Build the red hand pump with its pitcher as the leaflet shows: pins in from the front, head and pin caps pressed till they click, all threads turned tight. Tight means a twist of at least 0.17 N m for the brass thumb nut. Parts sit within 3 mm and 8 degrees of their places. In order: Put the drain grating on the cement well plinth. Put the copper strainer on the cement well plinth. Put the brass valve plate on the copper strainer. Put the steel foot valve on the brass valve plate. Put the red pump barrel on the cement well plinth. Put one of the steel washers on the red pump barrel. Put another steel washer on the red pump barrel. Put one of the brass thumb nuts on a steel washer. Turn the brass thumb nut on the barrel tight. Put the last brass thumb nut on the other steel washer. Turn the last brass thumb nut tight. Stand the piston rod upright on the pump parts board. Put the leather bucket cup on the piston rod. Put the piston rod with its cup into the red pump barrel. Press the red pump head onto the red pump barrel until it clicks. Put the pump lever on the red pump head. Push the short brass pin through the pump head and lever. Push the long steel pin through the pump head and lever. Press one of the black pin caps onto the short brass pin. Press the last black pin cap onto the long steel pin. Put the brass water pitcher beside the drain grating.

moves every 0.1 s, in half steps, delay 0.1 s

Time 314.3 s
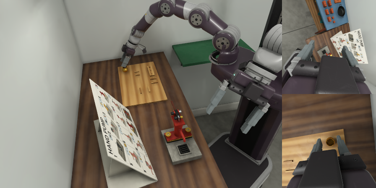C541 R455687541451587492484501599051e528591516 L548613344451583472415463537094e633542393

hold
R502498499
hold
hold
hold
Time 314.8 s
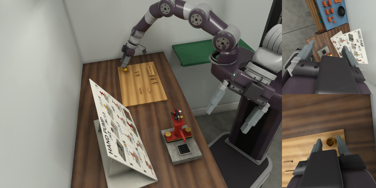C541 R455687540451587492485500599051e528591516 L548613344451583472415463537094e633542393

hold
R503506501
R505516501500502500500
R505528501
R503536501
R502540499
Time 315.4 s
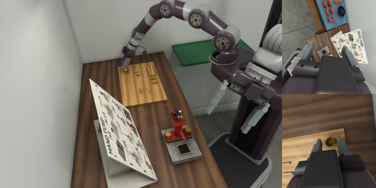C541 R456691541451587492485500599051e527593516 L548613344451583472415463537094e633542393

R500536500
R502524499
hold
hold
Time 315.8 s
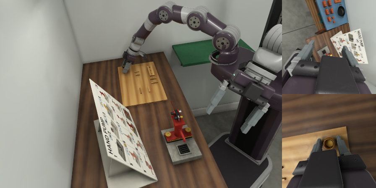C541 R455699541451587492485500599051e525600517 L548613344451583472415463537094e633542393

hold
hold
R503498501500500500460
R503498501500500500460
